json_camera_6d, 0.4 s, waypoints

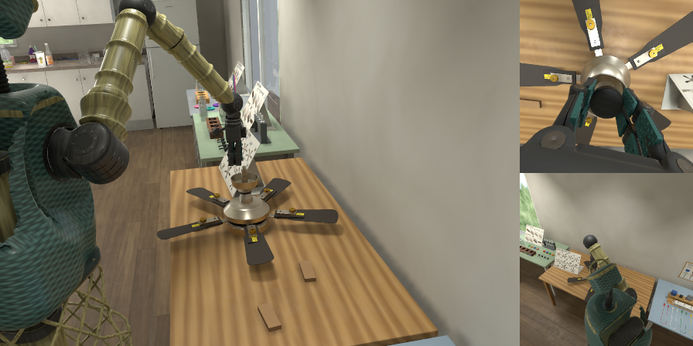R -98 -56 1791, 4 92 39, 6 -39 92, 43. Base. Camera 1708, -4 -92 -39
{"arm": {"position": [-0.098, -0.056, 1.791], "rotation": [-0.997, 0.012, 0.074, 0.063, -0.387, 0.920], "gripper": 0.043}, "base": [0.000, 0.000, 0.000]}

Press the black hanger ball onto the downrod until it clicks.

{"arm": {"position": [-0.093, -0.056, 1.792], "rotation": [-0.997, 0.012, 0.075, 0.064, -0.387, 0.920], "gripper": 0.033}, "base": [0.000, 0.000, 0.000]}
